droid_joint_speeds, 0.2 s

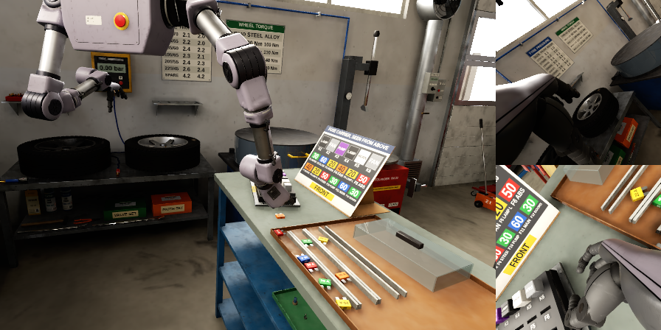R joints -58 38 71 -111 -25 -71, 74 -539 75, 90 6 -44, -24 -76 -60, 22, tips 16 21 108, 23 72 110, 5 43 74, -11 40 66, -27 37 59. L joints -25 5 135 0 -45 -2, 408 288 310, 47 8 -88, -88 10 -46, 96, tips 15 12 123, 26 -105 124, 5 -106 125, -16 -106 122, -40 -102 103. Torso joints 714. Base. Camera -1001 -590 508, 94 15 -29, 18 -98 5

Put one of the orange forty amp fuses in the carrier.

[0.04, -0.01, -0.22, -0.04, 0.03, -1.22, 0.77, 0.000, 0.000, 0.000, 0.000, 0.000, 0.000, 0.000, 0.000, 0.000, 0.000, 0.000, 0.000, 0.000, 0.000, 0.000, 0.00, 0.00, 0.00, 0.00, 0.00, 0.00, 0.00, 0.000, 0.000, 0.000, 0.000, 0.000, 0.000, 0.000, 0.000, 0.000, 0.000, 0.000, 0.000, 0.000, 0.000, 0.000, 0.000, 0.000, 0.000, 0.00]
